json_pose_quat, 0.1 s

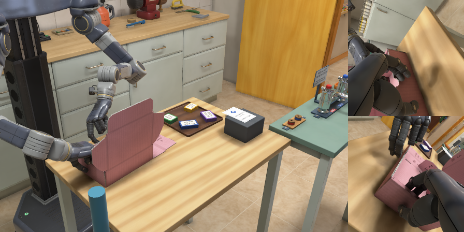R 518 -199 36, 3 22 -97, -1 98 22, 8, tips 16 39 123, 24 62 124, 3 61 124, -10 44 56, -22 41 51. L 447 -59 56, 43 1 -90, -1 100 1, 47, tips 15 -16 124, 24 -77 126, 6 -78 125, -10 -40 66, -21 -39 59. Base. Camera 1304 -756 741, -53 70 -48, 79 61 1
{"right": {"position": [0.518, -0.199, 0.036], "rotation": [0.016, -0.006, 0.994, 0.111], "gripper": 0.008, "thumb": [0.016, 0.039, 0.123], "index": [0.024, 0.062, 0.124], "middle": [0.003, 0.061, 0.124], "ring": [-0.010, 0.044, 0.056], "little": [-0.022, 0.041, 0.051]}, "left": {"position": [0.447, -0.059, 0.056], "rotation": [0.218, -0.003, 0.976, 0.003], "gripper": 0.047, "thumb": [0.015, -0.016, 0.124], "index": [0.024, -0.077, 0.126], "middle": [0.006, -0.078, 0.125], "ring": [-0.010, -0.040, 0.066], "little": [-0.021, -0.039, 0.059]}, "base": [0.000, 0.000, 0.000]}

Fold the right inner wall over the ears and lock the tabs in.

{"right": {"position": [0.516, -0.200, 0.022], "rotation": [-0.002, -0.001, 0.995, 0.103], "gripper": 0.017, "thumb": [0.015, 0.032, 0.124], "index": [0.024, 0.067, 0.125], "middle": [0.006, 0.066, 0.125], "ring": [-0.010, 0.041, 0.062], "little": [-0.021, 0.040, 0.057]}, "left": {"position": [0.448, -0.059, 0.055], "rotation": [0.217, -0.003, 0.976, 0.004], "middle": [0.007, -0.078, 0.125]}}
